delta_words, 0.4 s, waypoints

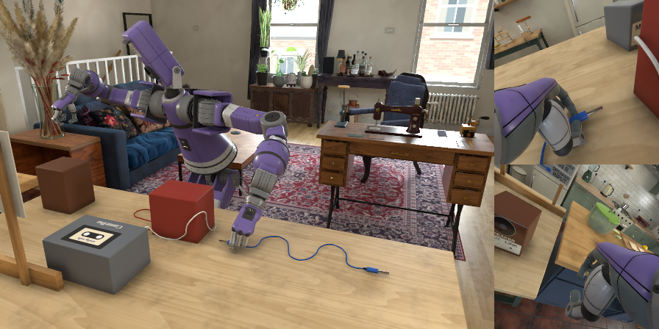R -782 403 1626, 0 100 0, -59 0 -81, 13, tips 17 27 106, 17 67 108, 7 43 74, -10 40 66. L -37 640 1035, -24 97 7, 27 0 96, 0, tips 18 -35 105, 19 -58 107, 6 -43 71, -10 -40 62. Base. Camera 646, 0 34 94, 100 0 0

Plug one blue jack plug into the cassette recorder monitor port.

R right 0 open 1t500500500i500500500m500500500r500500500 L up 26 tipaway 0t502482488i504520487m500500496r500500496
